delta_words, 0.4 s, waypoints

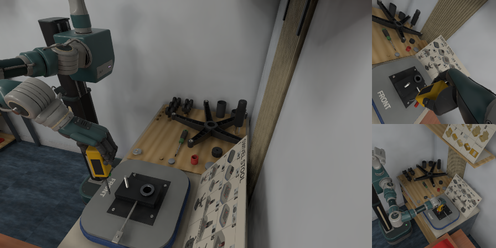R -240 416 428, 1 100 -6, 99 0 16, 34, tips 25 23 124, 20 73 126, 4 72 126, -13 69 121, -28 87 110. Base. Camera 1429, 1 57 82, 100 -2 0

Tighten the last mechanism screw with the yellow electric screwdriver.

R right 9 up 11 away 87 tipnear 1 cw 13 close 15t498537485i500476493m500489496r500496499l500500500 B500500500
